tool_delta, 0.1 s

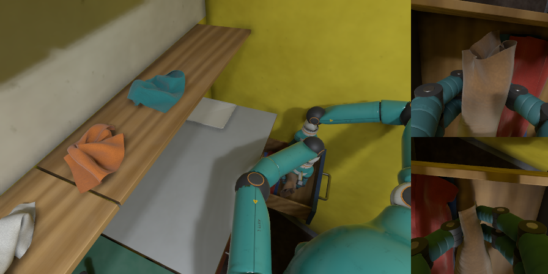R 356 877 724, -9 99 4, 95 10 -30, 2, tips 0 -16 146, 12 3 146, -12 3 147. L 286 866 562, -11 99 5, -92 -12 36, 12, tips 0 26 146, 12 -3 147, -12 -3 146. Base. Camera 1659, -5 71 70, 100 7 0

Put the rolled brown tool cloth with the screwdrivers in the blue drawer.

R500504517500500500498t500511496i500494497m500492496 L501496519500500500488t500491498i500508497m500506497 B500500500
